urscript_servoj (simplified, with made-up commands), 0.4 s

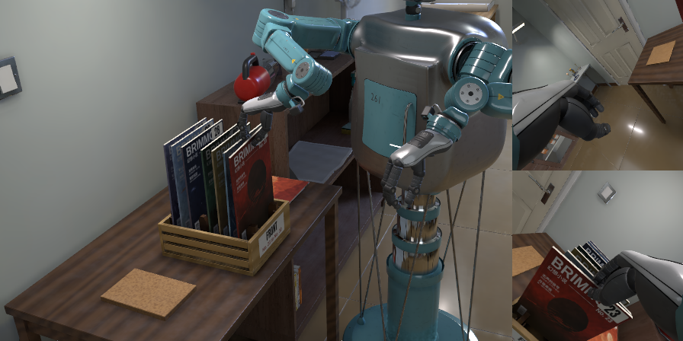R joints 110 -2 -105 84 68 -113 129, 518 -48 321, 15 -23 -96, 61 -75 27, 1, tips 15 39 123, 21 55 125, 4 54 125. L joints 134 95 -123 131 61 -60 44, 437 382 313, 17 0 -99, -99 0 -17, 25, tips 15 -27 124, 22 -67 125, 4 -67 125. Torso joints 348. Base. Camera 1153 1123 842, -44 -80 -41, -86 51 -6
right: servoj([1.9262, -0.0367, -1.8358, 1.4599, 1.1937, -1.9794, 2.2448])
right: rq_move(253)
right: set_thumb([0.015, 0.039, 0.123])
right: set_index([0.021, 0.055, 0.125])
right: set_middle([0.004, 0.054, 0.125])
left: servoj([2.3407, 1.6509, -2.1399, 2.2904, 1.0639, -1.0490, 0.7736])
left: rq_move(189)
left: set_thumb([0.015, -0.027, 0.124])
left: set_index([0.022, -0.067, 0.125])
left: set_middle([0.004, -0.067, 0.125])
set_torso([0.348])
set_base([0.000, 0.000, 0.0000])

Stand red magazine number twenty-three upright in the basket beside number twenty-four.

right: servoj([1.9402, -0.0184, -1.8465, 1.5082, 1.2083, -1.9693, 2.2901])
right: rq_move(255)
right: set_thumb([0.014, 0.042, 0.123])
right: set_index([0.021, 0.053, 0.125])
right: set_middle([0.004, 0.053, 0.125])
left: servoj([2.3383, 1.6516, -2.1431, 2.2914, 1.0592, -1.0461, 0.7760])
left: rq_move(190)
left: set_thumb([0.015, -0.028, 0.124])
set_torso([0.350])
set_base([0.000, 0.000, -0.0001])
